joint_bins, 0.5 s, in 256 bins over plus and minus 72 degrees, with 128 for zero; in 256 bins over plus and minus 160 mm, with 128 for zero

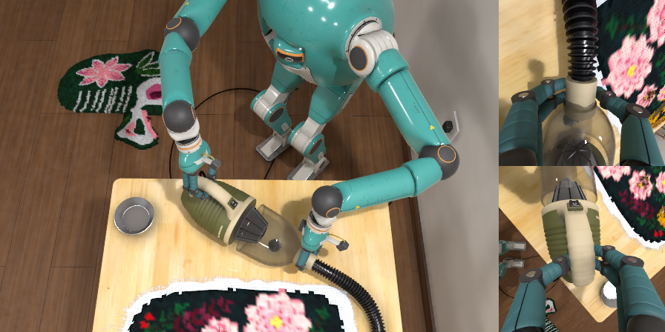R joints 118 12 -49 46 77 -86 44, 608 173 179, 9 37 -92, 97 18 17, 16, tips 0 -17 144, 12 18 146, -12 16 146. L joints 45 85 -13 104 69 -82 -137, 537 465 71, 32 14 -94, 91 22 34, 34, tips 0 24 145, 12 -27 146, -12 -27 146. Torso joints 369. Camera 878 610 1354, -30 -31 -90, -72 70 0

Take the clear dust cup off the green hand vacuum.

128 128 128 128 128 128 128 3 128 128 128 128 128 128 128 128 128 111 134 141 117 141 140 113 40 128 128 128 128 128 128 128 128 128 129
